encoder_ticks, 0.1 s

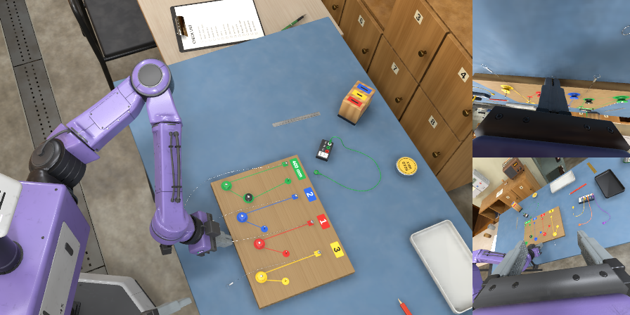R joints 157 63 71 120 99 72 27, 430 -125 1242, 61 52 -60, 40 -85 -34, 94. L joints 114 50 59 136 25 94 -102, 462 173 881, 60 15 -79, -23 97 1, 2. Torso joints 671. Camera 497 -283 2142, -2 49 -87, 100 8 2
3839,2762,2858,3413,3176,2865,2358,94,3342,2615,2720,3599,2333,3113,887,2,671

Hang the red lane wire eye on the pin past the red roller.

3839,2762,2858,3413,3176,2865,2358,94,3350,2618,2724,3601,2343,3117,880,0,671
